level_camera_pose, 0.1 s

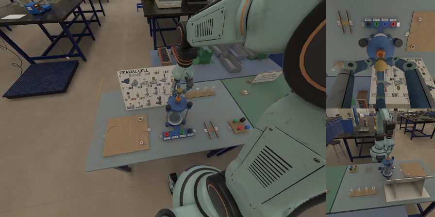R 85 404 396, 0 100 0, -94 0 35, 26, tips 0 -21 146, 18 11 146, -19 11 146. Base. Camera 718, 0 82 57, 100 0 0
R521601349500600500406500535026t500500500i500500500m500500500 B500500500

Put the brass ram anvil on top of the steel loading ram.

R521602349500600500406500535012t500511495i486489492m510495496
